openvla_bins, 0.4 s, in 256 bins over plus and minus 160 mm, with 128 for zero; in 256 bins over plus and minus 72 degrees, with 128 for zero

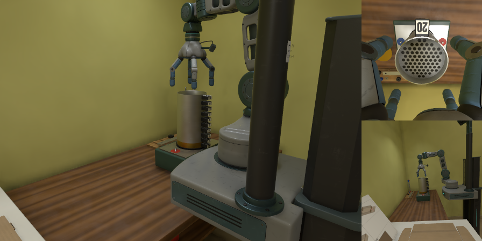R 46 -155 1030, 0 96 26, -100 2 -6, 139, tips 0 -79 157, 79 0 158, 0 79 158, -79 0 158. Base. Camera 478, 0 -97 -26

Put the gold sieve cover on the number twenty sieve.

129 123 131 128 128 128 216 128 130 128 125 128 128 128 126 128 130 128 128 128 128 128
